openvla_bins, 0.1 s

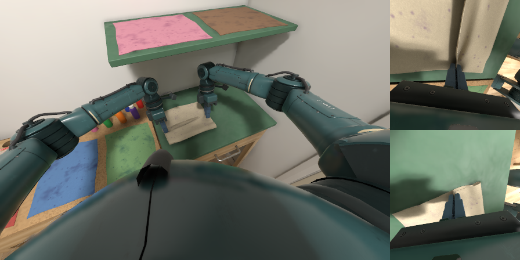R 62 -75 656, 7 79 60, 37 54 -75, 3. L -138 -1 604, 18 76 62, 36 54 -76, 2. Base. Head -13 54. Camera 1308, 0 -59 -81

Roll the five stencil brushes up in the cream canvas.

128 128 128 130 127 129 7 128 128 128 129 127 128 7 128 128 128 128 128
